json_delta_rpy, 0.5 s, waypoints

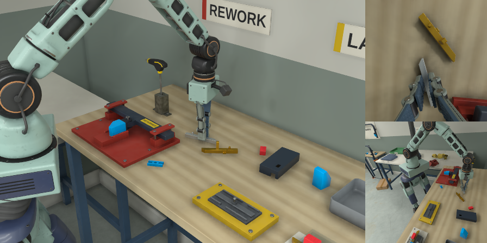R 536 172 28, 0 0 -100, -68 -73 0, 11. Base. Camera 152 -938 667, 24 86 -45, 96 -28 -1

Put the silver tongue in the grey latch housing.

{"arm": {"position": {"x": 0.1, "y": -12.0, "z": 53.3}, "rotation": {"roll": 0.5, "pitch": -0.1, "yaw": -0.5}, "grip": 0.00}, "base": {"forward": -0.2, "left": 0.1, "turn_left": 0.0}}
